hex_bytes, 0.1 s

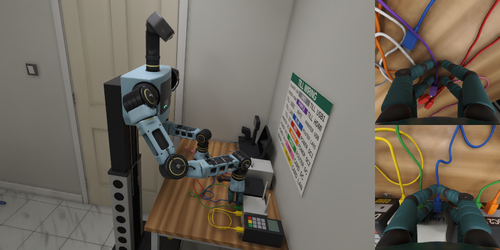R 262 751 832, 1 100 -1, 10 1 99, 0, tips 19 -4 131, 19 5 131, -19 13 131, -19 -14 130. L 123 781 1103, 1 100 0, -80 1 -60, 12, tips 18 14 131, 19 -14 131, -19 -14 131, -19 14 131. Base. Camera 798, 2 41 91, 100 -6 0

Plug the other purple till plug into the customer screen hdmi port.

800800800800800800FFF80080080080080080080080080080080080080A7F8803800800800E3B800800800800800800800800800800800800800800800
